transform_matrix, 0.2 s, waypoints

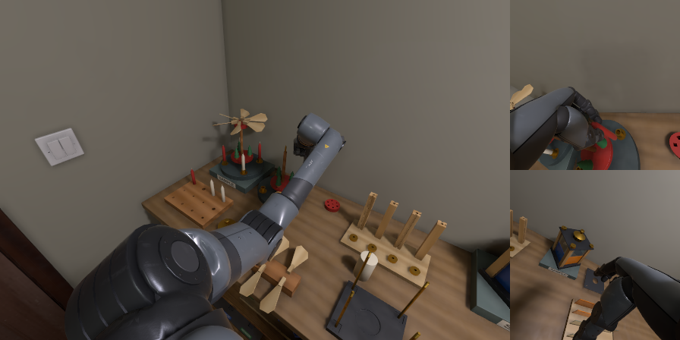R 549 -256 1149, 0 0 -100, 100 0 0, 96, tips 17 -13 122, 29 106 123, 6 107 125, -18 107 121. L 669 536 993, 3 1 -100, -59 -80 -3, 0, tips 17 -36 124, 25 -59 124, 6 -45 65, -13 -42 58. Base. Head 54 36. Camera 102 71 1472, 48 65 -59, 81 -59 0
right matrix: 0.000 1.000 0.000 0.549 1.000 0.000 0.000 -0.256 0.000 0.000 -1.000 1.149; gripper: 0.096; thumb: 0.017 -0.013 0.122; index: 0.029 0.106 0.123; middle: 0.006 0.107 0.125; ring: -0.018 0.107 0.121
left matrix: 0.804 -0.593 0.035 0.669 -0.594 -0.805 0.013 0.536 0.020 -0.031 -0.999 0.993; gripper: 0.000; thumb: 0.017 -0.036 0.124; index: 0.025 -0.059 0.124; middle: 0.006 -0.045 0.065; ring: -0.013 -0.042 0.058
base: 0.000 0.000 0.000
head: 0.941 0.628

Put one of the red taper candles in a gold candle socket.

left matrix: 0.794 -0.607 0.047 0.684 -0.608 -0.794 0.014 0.553 0.029 -0.040 -0.999 0.962; thumb: 0.019 -0.042 0.122; index: 0.024 -0.054 0.123; ring: -0.013 -0.041 0.059
head: 0.940 0.629
